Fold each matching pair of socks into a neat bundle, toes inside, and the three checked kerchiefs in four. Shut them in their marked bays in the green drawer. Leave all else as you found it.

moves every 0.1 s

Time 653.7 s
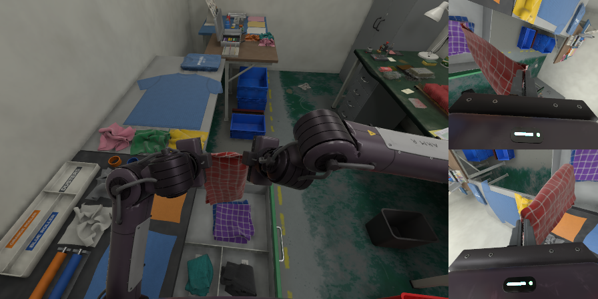C549 R517606337476568569484567428003e607560289 L486606338515566574486428568004e448627247 E500549

B511496466
B507498478
B503500490
hold
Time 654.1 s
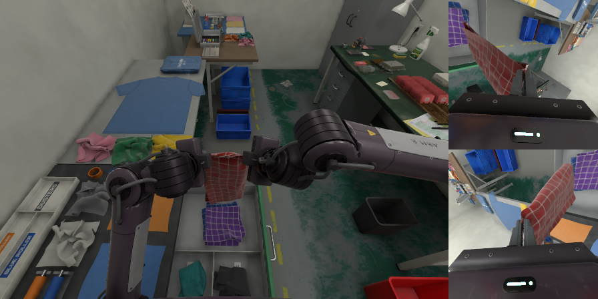C549 R517606337476568569484567428003e607560289 L486606338515566574487428568004e448627247 E500549

hold
hold
hold
hold
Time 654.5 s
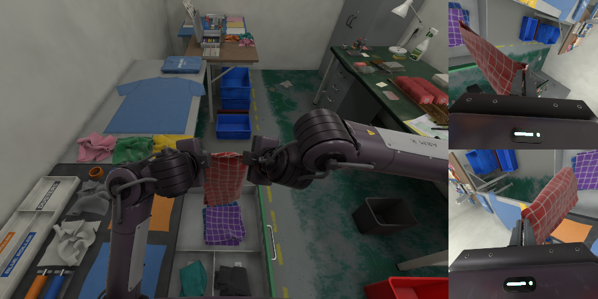C549 R517606338476568569484567428003e608560290 L486606338515566574486428568004e449627248 E500549

hold
hold
hold
hold
